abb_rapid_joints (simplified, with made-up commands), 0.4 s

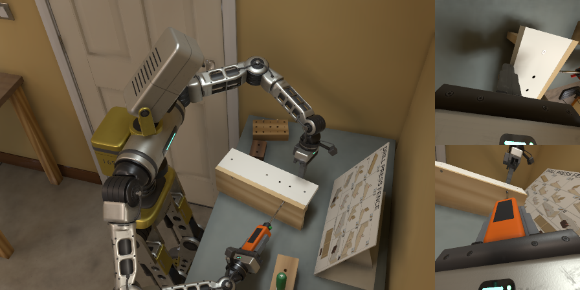R joints 13 45 -41 94 -31 43 -140, 421 -91 117, 30 95 2, 82 -26 50, 42. L joints 92 40 -108 78 -67 69 14, 508 191 131, -8 -29 -95, -27 -91 30, 0. Torso joints 469. Base. Camera 598 -909 1445, -24 65 -73, 96 29 -5
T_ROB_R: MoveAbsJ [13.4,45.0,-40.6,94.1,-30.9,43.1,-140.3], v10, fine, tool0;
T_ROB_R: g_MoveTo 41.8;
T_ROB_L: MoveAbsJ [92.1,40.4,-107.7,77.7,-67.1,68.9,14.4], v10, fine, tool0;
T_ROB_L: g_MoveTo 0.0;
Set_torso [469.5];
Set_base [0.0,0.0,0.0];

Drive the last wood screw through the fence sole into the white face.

T_ROB_R: MoveAbsJ [14.5,43.7,-42.0,94.8,-32.0,40.8,-139.1], v20, fine, tool0;
T_ROB_R: g_MoveTo 31.8;
T_ROB_L: MoveAbsJ [91.3,39.7,-107.0,78.3,-65.5,68.1,14.1], v40, fine, tool0;
